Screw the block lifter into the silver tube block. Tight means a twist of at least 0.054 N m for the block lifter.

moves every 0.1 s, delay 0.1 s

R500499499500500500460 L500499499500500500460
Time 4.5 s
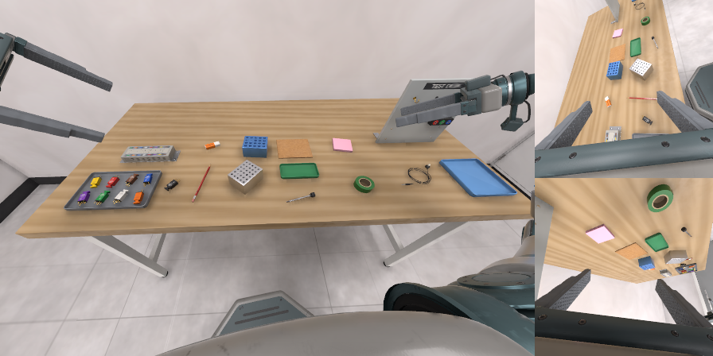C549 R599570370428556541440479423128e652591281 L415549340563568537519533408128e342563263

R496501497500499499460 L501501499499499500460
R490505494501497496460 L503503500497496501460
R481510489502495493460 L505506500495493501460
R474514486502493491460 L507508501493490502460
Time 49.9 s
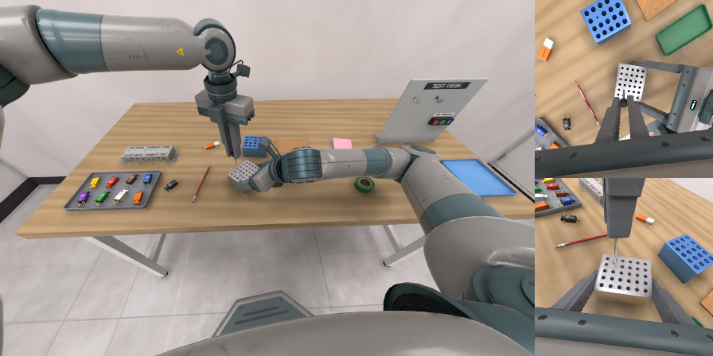C549 R483616351443567547563500577095e602588335 L476590349500600500583500445015e399520316

L500499499500567500500
L500500498500567499500e498513503
L500500498500567499500
L500500498500566500500
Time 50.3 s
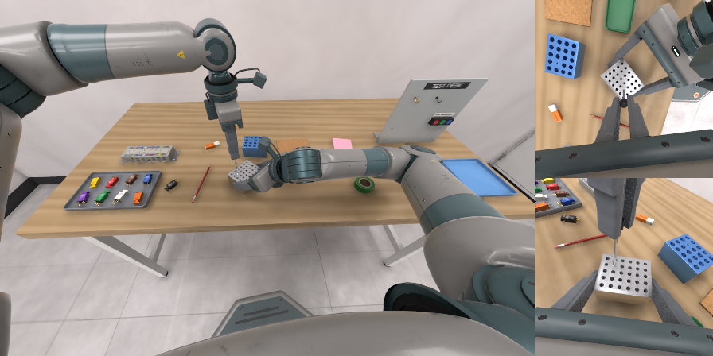C549 R483616351443567547563500577095e602588335 L476590349500600500514500401015e398525317

L500500499500566500500
L500500499500567500500
L500500499500567500500
L500500499500567500500
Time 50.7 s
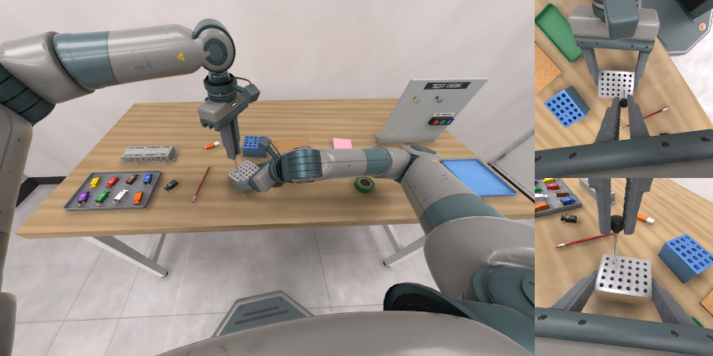C549 R483616351443567547563500577095e602588335 L476590349500600500437500423015e398530318

L500500499500566500500e501511503
L500500499500566500500
L500500499500567500500
L500500499500567500500
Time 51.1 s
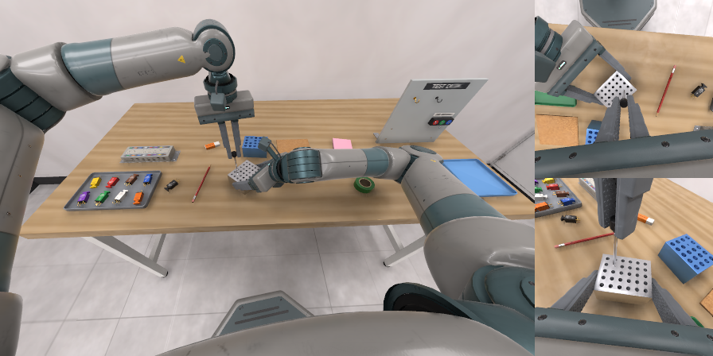C549 R483617351443567547563500577095e602588335 L476591349500600500400500494015e398534319

L500500499500567500500
L500500499500566500500
L500500499500563500500e502508502
L500500499500544500500
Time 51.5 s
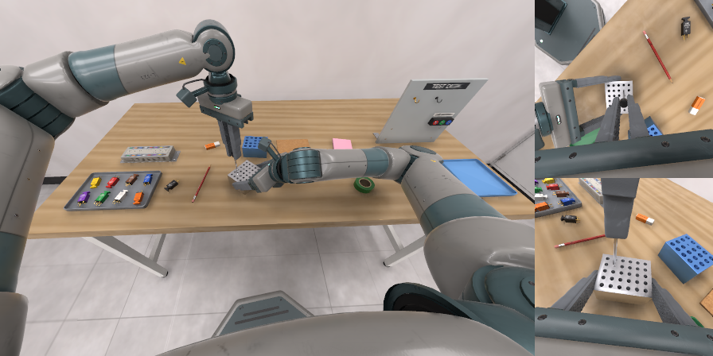C549 R483617351443567547563500577095e602588335 L477591349500600500429500570015e398538320

hold
hold
hold
hold
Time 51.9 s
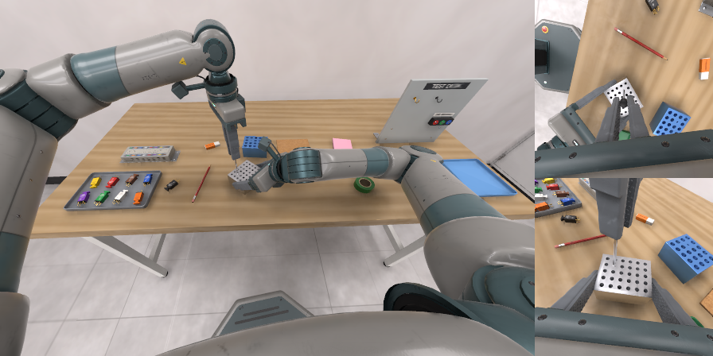C549 R483617351443567547563500578095e602588335 L476590349500600500451500587015e398538320

L499500499500477500510
L499500499500454500500
L499500499500437500500
L500499498500434500500
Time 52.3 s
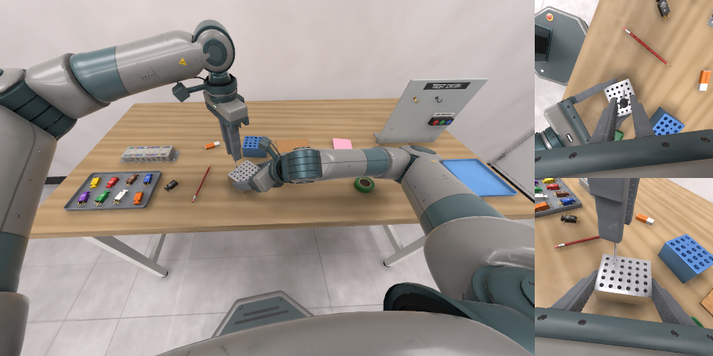C549 R482616351443567547563500577095e602588335 L476591349500600500425500566025e398537320

L500498498500433500500e500489498
L500498499500433500500
L499499499500433500500
L500499499500434500500
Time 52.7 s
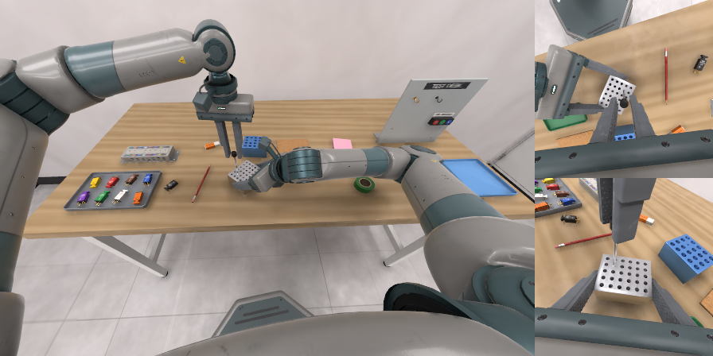C549 R482616351442567547563500578095e602588335 L476590349500600500400500499025e398533319

L500499499500434500500
L500499499500433500500e499488497
L500499499500433500500
L499499499501433500500
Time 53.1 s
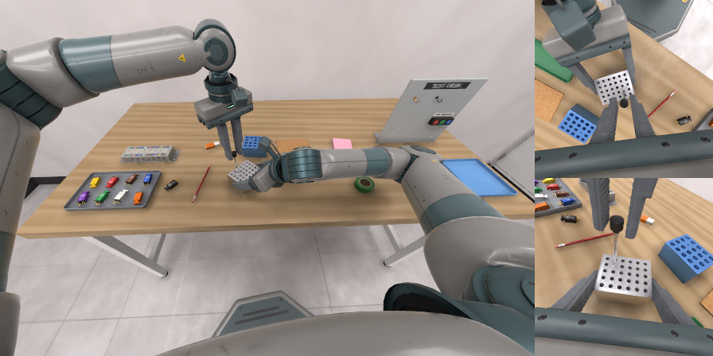C549 R482616351442567547563500578095e602588335 L476591349500600500442500419025e398528318

L500499499501434500500
L500499499501434500500
L499499499500433500500e501487497
L500499499500433499500
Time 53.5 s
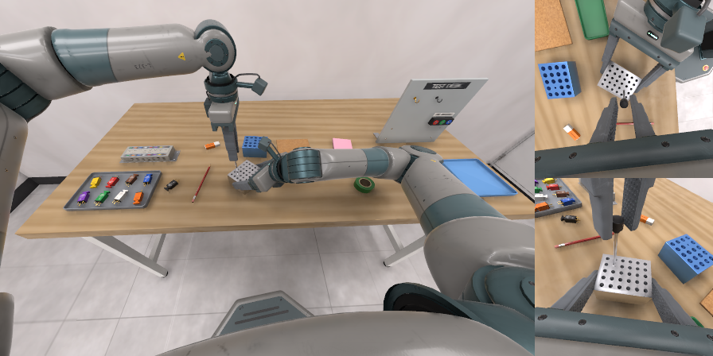C549 R482616351442567547563500578095e602588335 L476591349499600500510500401025e398525318

L499499498500433499500
L500499499501434500500
L499499499500434500500
L500498499500433500500e504484496
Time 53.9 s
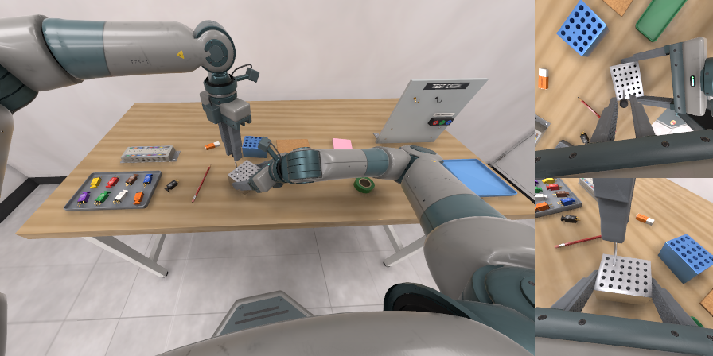C549 R483617351442567547563500578095e602588335 L476591349500600500586500449025e399519316

L499499499500433500500
L500499499501433500500
L500499499500434500500
L500499499500434500500
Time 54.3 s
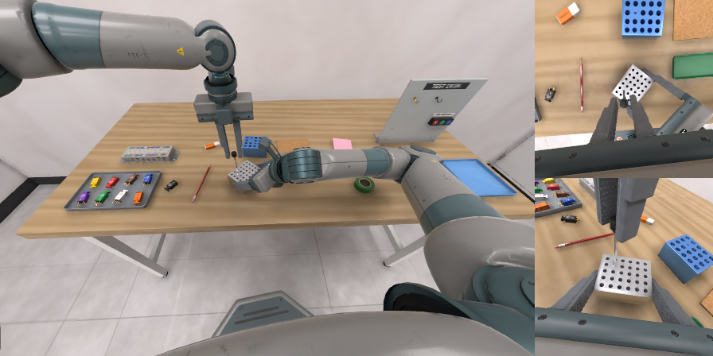C549 R482617351442567547563500578095e602588335 L476591349500600500595500530025e400513314

L500499499500433500500e507481494
L499499499500433500500
L499498498500433500500
L500499499500437500500
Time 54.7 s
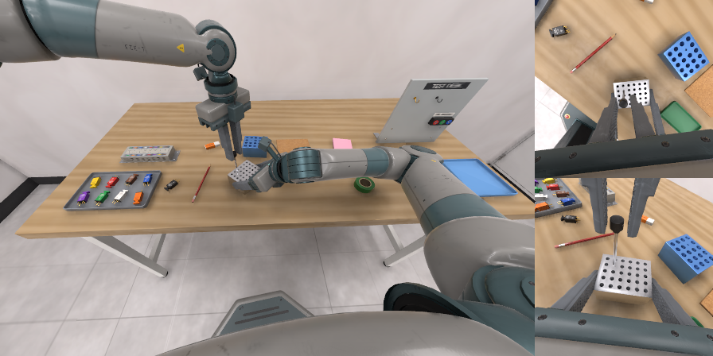C549 R482616351442567547563500578095e602588335 L476590349500600500542500591025e402506312

L500499499500457500500
L500499499500479500500
hold
hold
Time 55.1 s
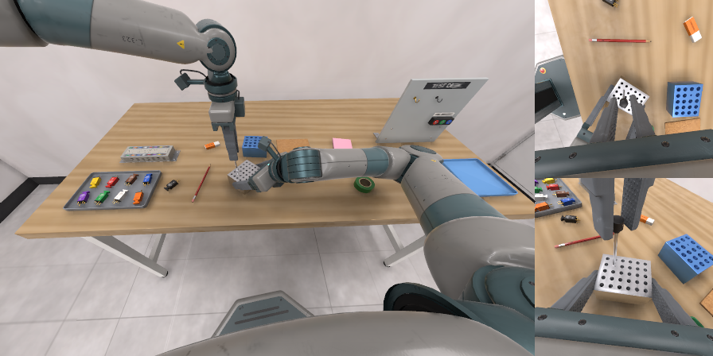C549 R482616351442567547563500578095e602588335 L476590349500600500495500600025e403503311

hold
L499499499500500500484
hold
hold
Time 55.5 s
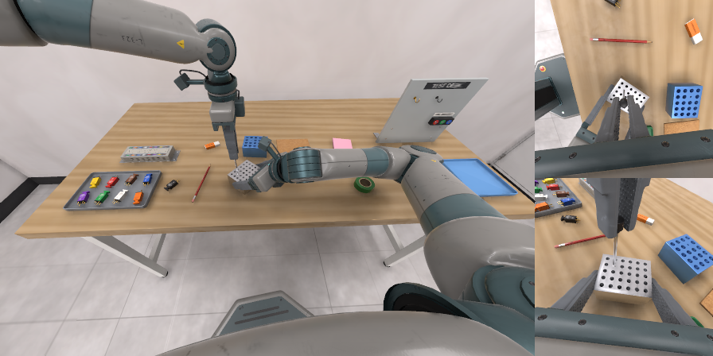C549 R482616351442567547563500578095e602588335 L476590349500600500494500600015e403503310

hold
L499499499501504500500
L500499499501523500500
L500499499500545500500
L500500499500560500500
